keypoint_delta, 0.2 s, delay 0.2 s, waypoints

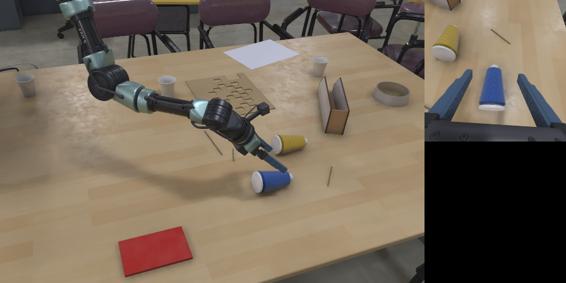R 190 677 823, 67 71 23, 32 0 -95, 80. Camera 784, 2 60 80, 100 -3 0

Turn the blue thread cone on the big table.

R500510500500501500500501500
